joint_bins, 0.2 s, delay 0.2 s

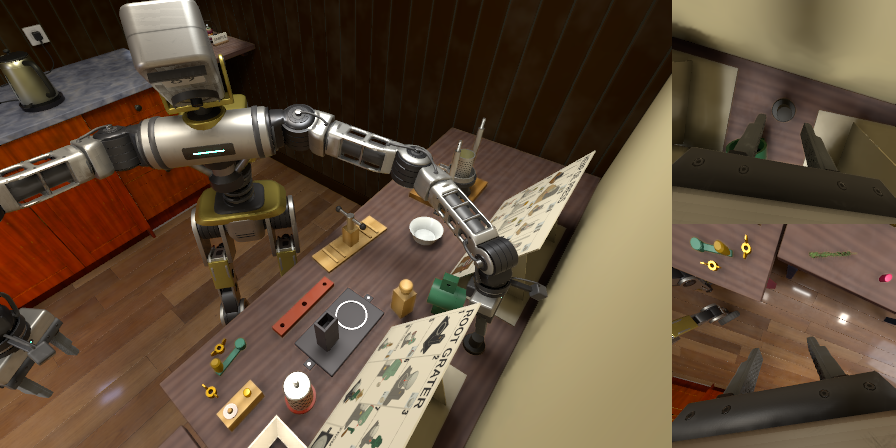R joints 101 44 -97 78 -82 93 -41, 523 -272 247, 0 0 -100, 97 -26 0, 63. L joints 70 61 -70 50 -105 77 32, 510 579 121, 14 13 -98, 68 -73 0, 49. Torso joints 444. Base. Camera 837 204 846, -69 9 -72, 16 99 -4

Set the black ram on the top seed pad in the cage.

128 128 128 128 128 128 128 146 124 126 128 125 129 123 127 115 128 128 128 128
